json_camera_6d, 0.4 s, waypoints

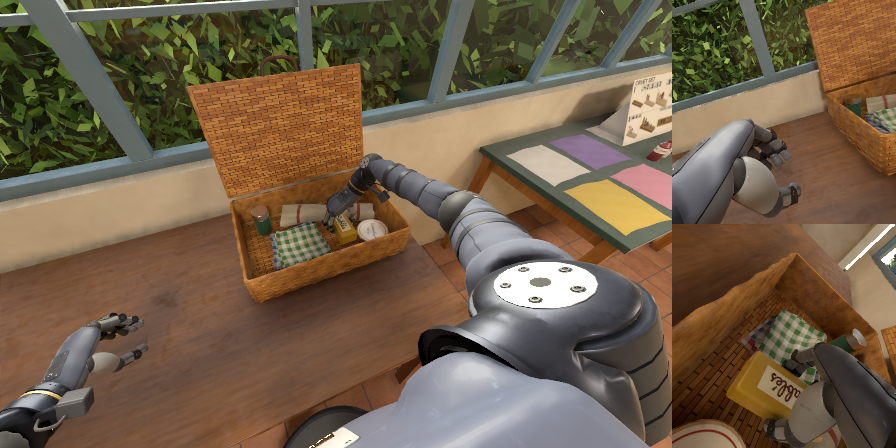R 15 6 841, 0 66 75, -91 31 -27, 49, tips 15 12 124, 23 76 125, 6 76 125, -10 43 56, -22 42 51. L -381 217 490, 21 21 95, 47 83 -29, 30, tips 15 -24 124, 21 -70 126, 4 -69 125, -13 -70 122, -27 -72 109. Base. Head -35 48. Camera 701, 0 -67 -74
{"right": {"position": [0.015, 0.006, 0.841], "rotation": [0.410, 0.682, -0.606, -0.912, 0.307, -0.272], "gripper": 0.049, "thumb": [0.015, 0.012, 0.124], "index": [0.023, 0.076, 0.125], "middle": [0.006, 0.076, 0.125], "ring": [-0.010, 0.043, 0.056], "little": [-0.022, 0.042, 0.051]}, "left": {"position": [-0.381, 0.217, 0.490], "rotation": [0.857, -0.510, -0.075, 0.471, 0.834, -0.287], "gripper": 0.030, "thumb": [0.015, -0.024, 0.124], "index": [0.021, -0.070, 0.126], "middle": [0.004, -0.069, 0.125], "ring": [-0.013, -0.070, 0.122], "little": [-0.027, -0.072, 0.109]}, "base": [0.000, 0.000, 0.000], "head": [-0.611, 0.837]}

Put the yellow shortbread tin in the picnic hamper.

{"right": {"position": [0.016, 0.015, 0.849], "rotation": [0.410, 0.682, -0.606, -0.912, 0.308, -0.272], "gripper": 0.034, "thumb": [0.017, 0.043, 0.118], "index": [0.022, 0.062, 0.122], "middle": [0.005, 0.061, 0.121], "ring": [-0.010, 0.043, 0.056], "little": [-0.022, 0.042, 0.050]}, "left": {"position": [-0.381, 0.217, 0.490], "rotation": [0.857, -0.510, -0.076, 0.471, 0.834, -0.287], "gripper": 0.030, "thumb": [0.015, -0.024, 0.124], "index": [0.021, -0.070, 0.125], "middle": [0.004, -0.069, 0.125], "ring": [-0.013, -0.070, 0.122], "little": [-0.027, -0.072, 0.109]}, "base": [0.000, 0.000, 0.000], "head": [-0.608, 0.837]}
